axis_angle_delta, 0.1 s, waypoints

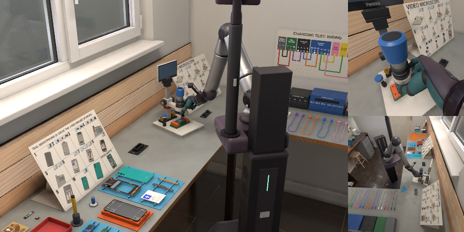R 504 264 105, 12 65 -75, 98 -18 1, 32, tips 15 15 124, 15 79 125, 6 45 62, -10 43 56, -22 42 51. Base. Camera -1607 669 1053, 90 -15 -42, -17 -98 -1

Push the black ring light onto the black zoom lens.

position: 0.1 0.0 0.4; rotation: 0.43 0.90 -0.02 0.4; gripper: 1.6; thumb: 0.1 2.1 -0.4; index: 0.2 -2.1 -0.4; middle: 0.0 0.0 0.0; ring: 0.0 -0.1 0.0; little: 0.1 0.0 0.0
base: 0.0 0.0 0.0
